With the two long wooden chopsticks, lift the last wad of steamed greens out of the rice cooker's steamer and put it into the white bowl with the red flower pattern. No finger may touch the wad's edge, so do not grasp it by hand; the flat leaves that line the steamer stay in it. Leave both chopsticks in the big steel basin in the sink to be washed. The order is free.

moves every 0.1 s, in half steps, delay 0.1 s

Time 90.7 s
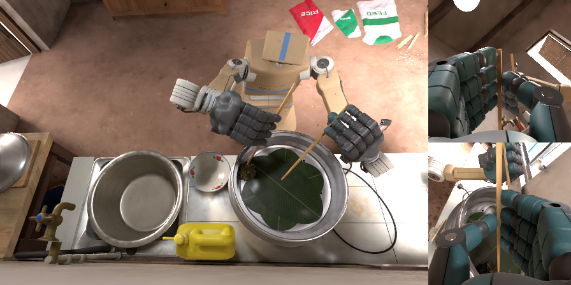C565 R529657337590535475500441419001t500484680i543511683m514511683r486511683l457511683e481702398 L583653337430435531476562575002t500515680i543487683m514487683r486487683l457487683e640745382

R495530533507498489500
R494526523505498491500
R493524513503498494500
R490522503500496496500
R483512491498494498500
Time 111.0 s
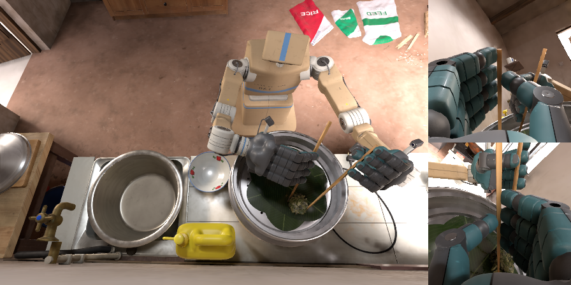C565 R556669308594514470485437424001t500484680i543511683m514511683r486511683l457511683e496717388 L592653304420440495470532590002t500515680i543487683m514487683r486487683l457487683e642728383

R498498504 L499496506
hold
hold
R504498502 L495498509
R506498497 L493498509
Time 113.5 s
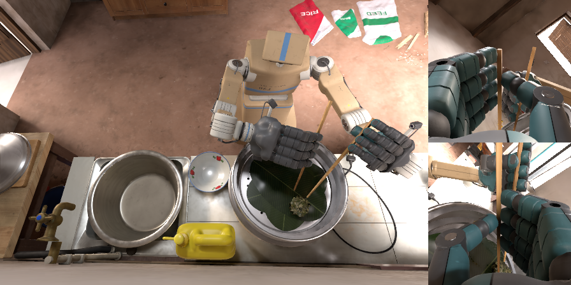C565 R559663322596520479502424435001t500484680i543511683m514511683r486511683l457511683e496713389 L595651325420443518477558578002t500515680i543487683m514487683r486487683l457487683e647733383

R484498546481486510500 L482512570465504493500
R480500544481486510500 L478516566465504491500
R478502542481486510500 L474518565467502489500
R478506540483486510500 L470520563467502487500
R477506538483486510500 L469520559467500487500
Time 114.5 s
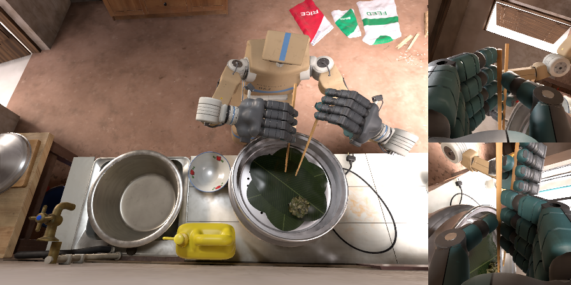C565 R547666342595531493528409470001t500484680i543511683m514511683r486511683l457511683e486715391 L578663358411483542496596529002t500515680i543487683m514487683r486487683l457487683e647736383

R474510528482490506500 L462520546472494480500
R476508526482490506500 L462520544472494480500
R478506524484490505500 L465518539474492484500
R482506520486490505500 L471514535479492486500
R485506515488494503500 L478512526485494487500
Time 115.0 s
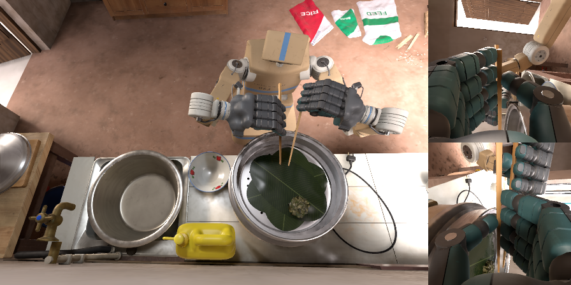C565 R541670348593535497535407488001t500484680i543511683m514511683r486511683l457511683e481717392 L568670368407508536511599505002t500515680i543487683m514487683r486487683l457487683e645735383

R489502513492496501500 L482508520487496491500
R495500509 L491502511493498495500
R502498504500498502500
hold
hold
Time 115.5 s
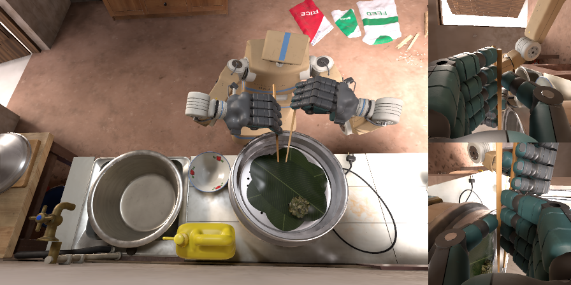C565 R539670350593536497536407492001t500484680i543511683m514511683r486511683l457511683e480717393 L565671370407514534515599500002t500515680i543487683m514487683r486487683l457487683e644733383

hold
R500496504
L502498504
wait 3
R502498504 L502498504
L502498502
R502500502e500506500 L502498502e498504502
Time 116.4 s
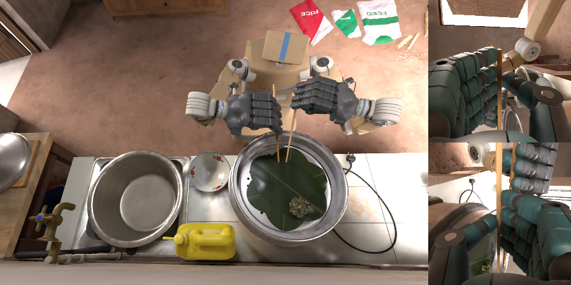C565 R539670350593536497536407492001t500484680i543511683m514511683r486511683l457511683e480717393 L566672370407514534515599500002t500515680i543487683m514487683r486487683l457487683e644734383

Re498502500 Le499502506
Re498500502 L500498504e501502508
Le501502508
Re498500504 L502500500e501500510
Re499500506 Le501498512
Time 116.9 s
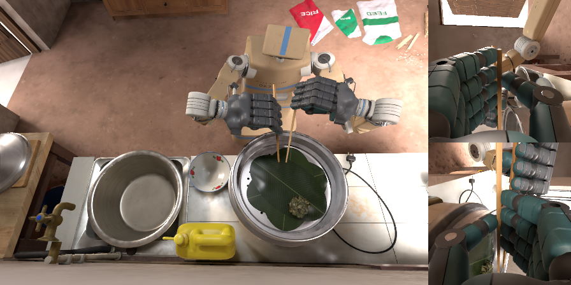C565 R539671350593536497536407492001t500484680i543511683m514511683r486511683l457511683e478716395 L566672370407514534515599500002t500515680i543487683m514487683r486487683l457487683e645733385

R500500502e497498508 Le499496514
Re497496510 Le499494516
Re499494512 Le499494516
R502498502500500500500e499494510 Le499492516
Re499494510 Le497492516
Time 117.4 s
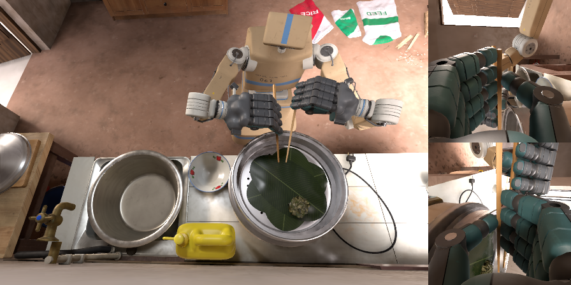C565 R539671350593536497536407492001t500484680i543511683m514511683r486511683l457511683e475714398 L566672370407514534515599500002t500515680i543487683m514487683r486487683l457487683e646730390

R500498502e503498506 Le497496508
Re503494508 Le497492514
Re501488512 Le498486518
Re505496506 Le497494510
Re505494510 Le497492514
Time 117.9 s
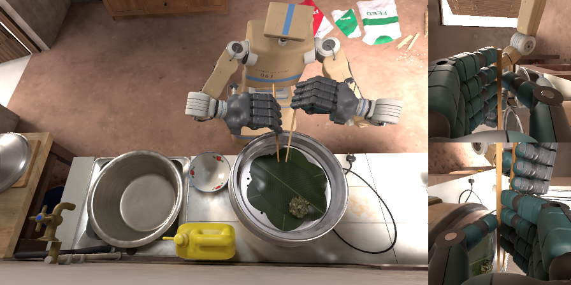C565 R539671349593536497536407491001t500484680i543511683m514511683r486511683l457511683e474713401 L566672370407514534515599501002t500515680i543487683m514487683r486487683l457487683e647729392

R502492504e503486512 Le496484518
Re505490514 Le496488518
Re505490512 Le496486518
Re505488512 L502496502e495486516
R502496504e507490509 Le493486515
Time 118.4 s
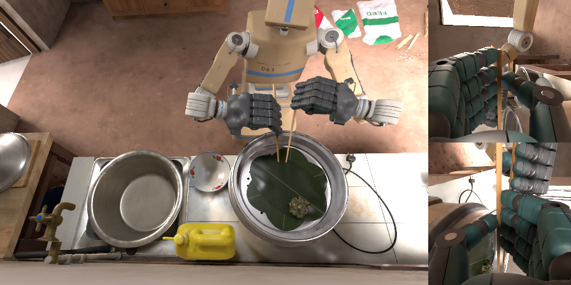C565 R539671349593536497536407492001t500484680i543511683m514511683r486511683l457511683e473709405 L566672370407514534515599500002t500515680i543487683m514487683r486487683l457487683e647725398

Re507492505 Le495488511
Re508492503 Le495492507
hold
Re508494499 L502494504e494494503
hold
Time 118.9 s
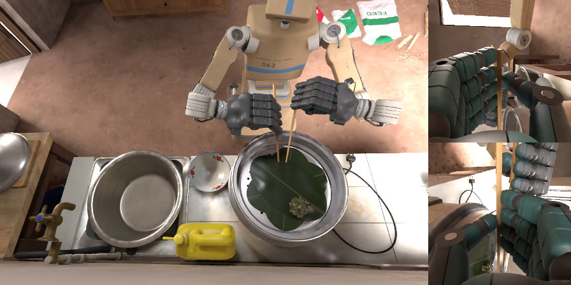C565 R539671349593536497536407491001t500484680i543511683m514511683r486511683l457511683e472708407 L566672370407514534515599501002t500515680i543487683m514487683r486487683l457487683e647723400

hold
hold
hold
hold
L502496502
hold
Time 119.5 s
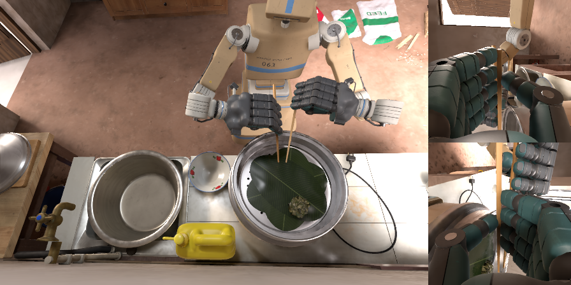C565 R539671350593536497536407492001t500484680i543511683m514511683r486511683l457511683e472708407 L566672370407514534515599500002t500515680i543487683m514487683r486487683l457487683e647723400

hold
Re508498499 Le494498503
Re508496501 Le494496505
Re508496501 Le495494507
Re508496501 Le495494507
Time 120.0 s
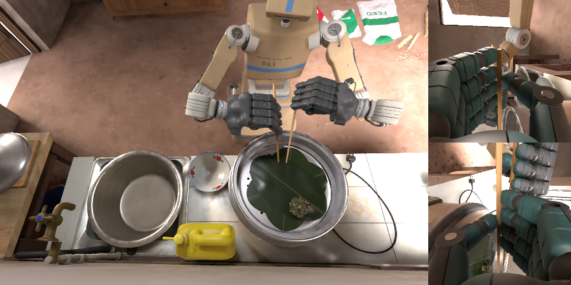C565 R539670350593536497536407492001t500484680i543511683m514511683r486511683l457511683e472707408 L566671370407514534515599500002t500515680i543487683m514487683r486487683l457487683e646722401

R502498502e508494503 L502500502e495494509
Re509492505 Le495492509
Re509492505 Le493490511
R500498504e509492505 Le493488511
Re509490507 Le493486511
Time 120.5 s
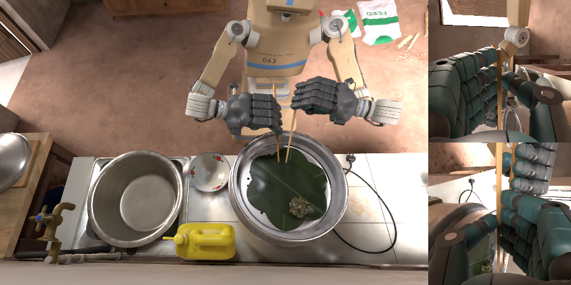C565 R539671350593536497536407492001t500484680i543511683m514511683r486511683l457511683e472705410 L566672370407514534515599500002t500515680i543487683m514487683r486487683l457487683e646720404

Re509488507 Le493484513
Re511486507 Le493484513
R502498504e511486509 Le493482515
Re511484509 Le491480515
Re511484509 Le491478515
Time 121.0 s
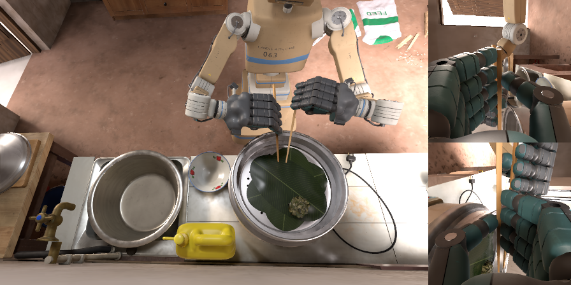C565 R539671350593536497536407492001t500484680i543511683m514511683r486511683l457511683e472701414 L566672370407514534515599500002t500515680i543487683m514487683r486487683l457487683e645716408

Re511484509 Le491478515
Re511482509 Le491478515
Re511482509 Le491478513
Re513480507 Le491476513
Re513480509 Le491476515
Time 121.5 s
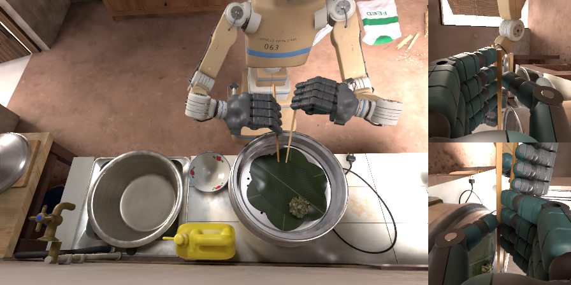C565 R539671350593536497536407492001t500484680i543511683m514511683r486511683l457511683e473697418 L566672370407514534515599501002t500515680i543487683m514487683r486487683l457487683e644711413

R502496504e511480509 Le491474513
Re513480509 Le491474513
Re513478509 Le491472513
Re513476509 Le491470513
Re513476507 L500496502498498498500e491470513
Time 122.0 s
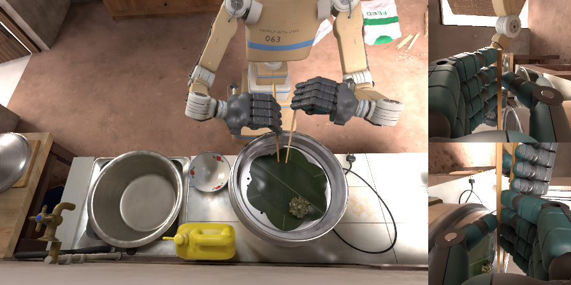C565 R539671350593536497536407492001t500484680i543511683m514511683r486511683l457511683e474692421 L566672370407514534515599500002t500515680i543487683m514487683r486487683l457487683e643705417

Re513476507 Le491470511
Re513476507 L502498504500500500500e491470509
Re515476507 Le491468509
R502496504e513474507 L502496502e491466509
Re513472507 Le491464509
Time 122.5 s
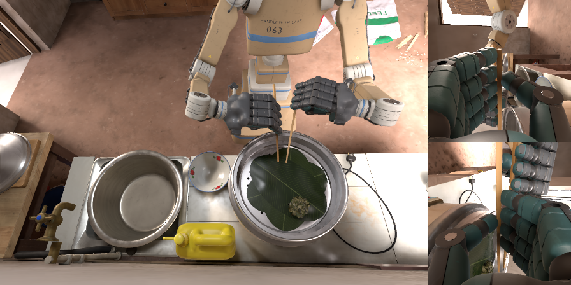C565 R539671349593536497536407492001t500484680i543511683m514511683r486511683l457511683e475687425 L566672370407514534515599500002t500515680i543487683m514487683r486487683l457487683e642699421

Re512472505 Le491464509
Re514472505 Le491464507
R502496502e514470505 Le493464507
Re512470503 Le493464507
Re512470503 Le492464505
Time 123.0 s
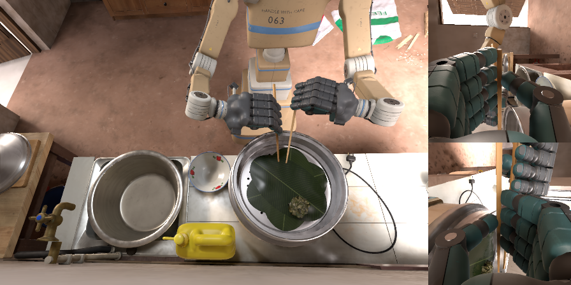C565 R539671350593536497536407492001t500484680i543511683m514511683r486511683l457511683e477681428 L566672370407514534515599500002t500515680i543487683m514487683r486487683l457487683e641691425

R502494504e512470503 Le492462503
Re512468503 Le492460503
Re512466503 L502496504e492460503
Re514466503 Le492458501
Re514468501 Le492458501
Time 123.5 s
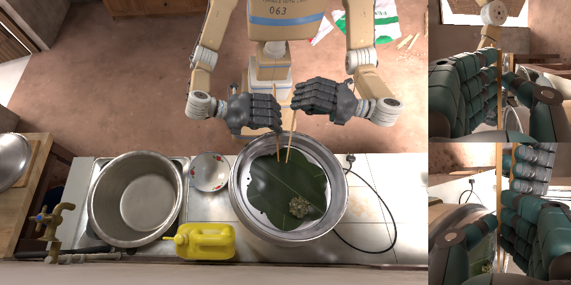C565 R539671350593536497536407492001t500484680i543511683m514511683r486511683l457511683e479674431 L566672370407514534515599500002t500515680i543487683m514487683r486487683l457487683e639683428

Re512470499 Le492462499
Re512472497 Le494464497
Re510474497 Le493468495
R500494504e510476495 Le493470495
Re510478495 L502494504e495472494
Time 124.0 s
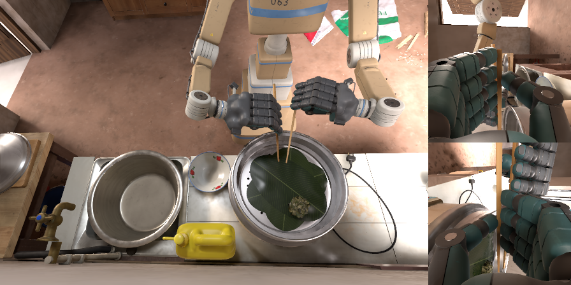C565 R539671350593536497536407492001t500484680i543511683m514511683r486511683l457511683e480669433 L566672370407514534515599500002t500515680i543487683m514487683r486487683l457487683e638677430

Re509480493 Le495474492
Re509482493 Le495476492
hold
R502494504e509484491 Le495480490
hold
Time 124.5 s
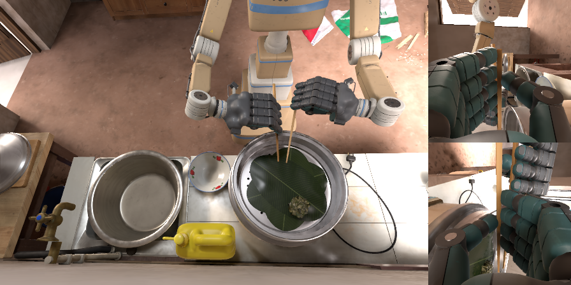C565 R539671350593536497536407492001t500484680i543511683m514511683r486511683l457511683e480667433 L566672370407514534515599500002t500515680i543487683m514487683r486487683l457487683e638674430

hold
hold
hold
R498494498498502500500 L496494496497500492500
R491496493498504500500 L491494489494502482500
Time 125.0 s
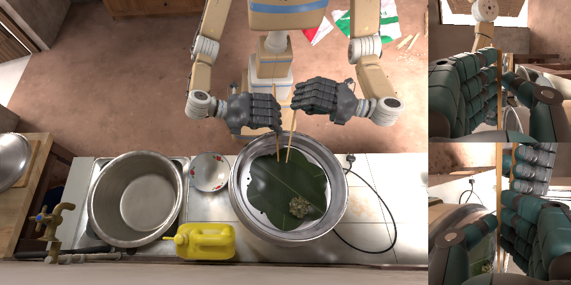C565 R539671350593536497536407492001t500484680i543511683m514511683r486511683l457511683e480666433 L566672370407515534516599500002t500515680i543487683m514487683r486487683l457487683e638673429

R485498489498506502500 L485492485492504477500
R483498488498506502500 L482492482489506473500
R481496486498506502500 L480492482489508469500
R480496484498506504500 L480492482489506469500
R483494486500506504500 L480490482487506469500
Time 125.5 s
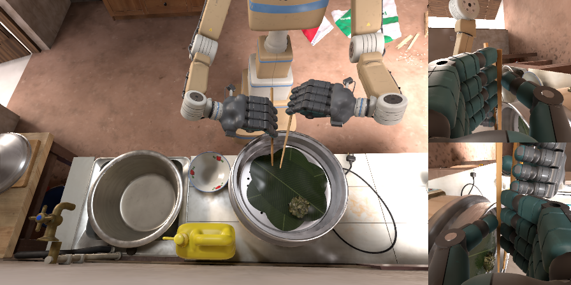C565 R534671345592538492537408491001t500484680i543511683m514511683r486511683l457511683e478664432 L561671364416540536539591491002t500515680i543487683m514487683r486487683l457487683e630660420

R485494487500508504500 L482488484487506469500
R485494487500508504500 L482488484487506469500
R487494487500508502500 L487490485487508469500
R491492487498510502500 L489490485485508469500
R493494491498510504500 L493492487485508471500
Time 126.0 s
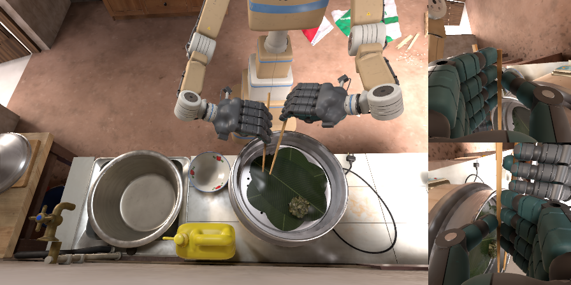C565 R529671340590540486539409488001t500484680i543511683m514511683r486511683l457511683e477662432 L556670358434566536563575478002t500515680i543487683m514487683r486487683l457487683e619642414

R497494494500510504500 L497492492486508473500
R502494496500510502500 L500492498486508475500
R504496500500508502500 L502496500488506479500
R504496502500506502500 L504496502491504485500
R504494502500504500500
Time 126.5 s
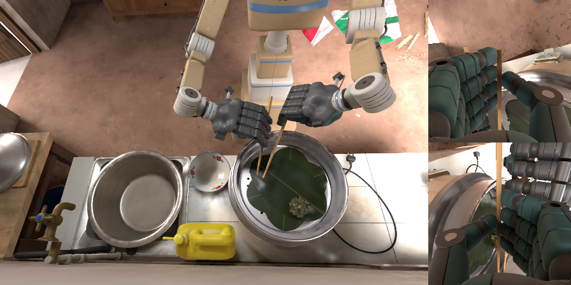C565 R528671338588543478540410484001t500484680i543511683m514511683r486511683l457511683e476664434 L555670354454583532576555465002t500515680i543487683m514487683r486487683l457487683e610628412

hold
R502496504
L505496512
L505496512498502498500
R504496504500502502500 L507498509495504494500
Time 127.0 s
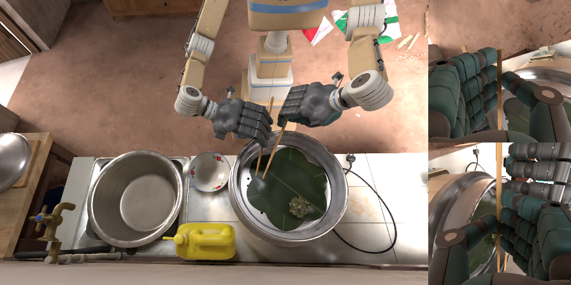C565 R528671337588543477540410484001t500484680i543511683m514511683r486511683l457511683e476664434 L555670353456584531576553464002t500515680i543487683m514487683r486487683l457487683e610628412

R506496503500506502500 L509498509491506489500
R508498503502510502500 L515500507486508483500
R510498503502512502500 L518502502484512479500
R514496503502512502500 L522502498484516479500
R518496504502514502500 L526502496482518480500
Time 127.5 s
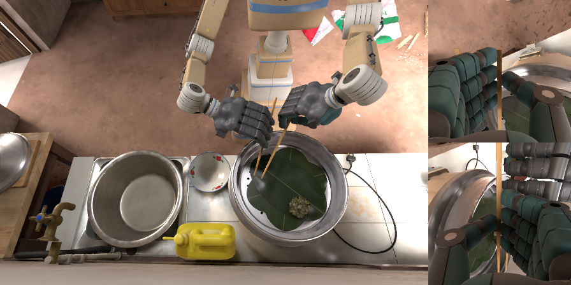C565 R530671337585545471540411479001t500484680i543511683m514511683r486511683l457511683e476668437 L558671351471592525579538452002t500515680i543487683m514487683r486487683l457487683e606624413

R520496504500516502500 L532502493482518480500
R524494504500516502500 L535500493482520482500
R531492505502518502500 L541496490484522483500
R535492507502522500500 L545494488484524483500
R539494507500522500500 L547490488487526485500
